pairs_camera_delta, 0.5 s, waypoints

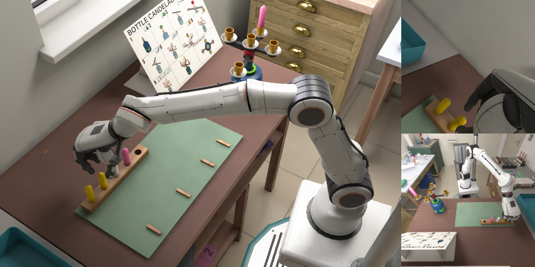R -293 109 1288, -1 67 74, -96 -22 19, 17, tips 21 39 177, 23 94 178, 8 61 105, -14 57 94, -31 56 85. Camera 1934, 1 -66 -75

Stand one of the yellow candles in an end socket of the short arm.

position x=-1 y=+23 z=+28 rotation rx=+0.0 ry=+0.0 rz=+0.1 grip=+1 thumb thumb_x=-1 thumb_y=-1 thumb_z=+0 index index_x=+0 index_y=+0 index_z=+0 middle middle_x=+0 middle_y=+0 middle_z=+0 ring ring_x=+0 ring_y=+0 ring_z=-1 little little_x=+1 little_y=+0 little_z=-1
